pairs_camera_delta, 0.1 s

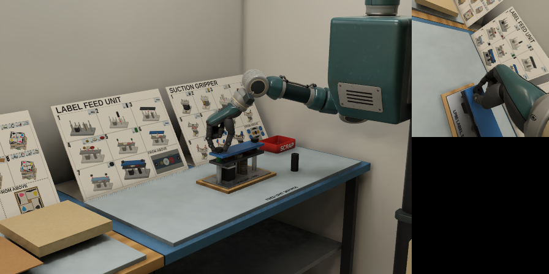R 41 31 1661, 0 96 27, -100 -1 7, 9, tips 16 30 124, 15 64 126, 7 44 66, -10 40 59, -21 40 53. Base. Camera 597, 0 -97 -26

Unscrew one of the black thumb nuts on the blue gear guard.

position x=-1 y=-1 z=-1 rotation rx=-0.4 ry=-26.4 rz=-6.8 grip=-9 thumb thumb_x=-1 thumb_y=+13 thumb_z=-4 index index_x=+3 index_y=-17 index_z=-6 middle middle_x=+0 middle_y=+0 middle_z=-1 ring ring_x=+0 ring_y=+1 ring_z=-1 little little_x=+0 little_y=+0 little_z=-1 | base forward=+0 left=+0 turn_left=+0.0
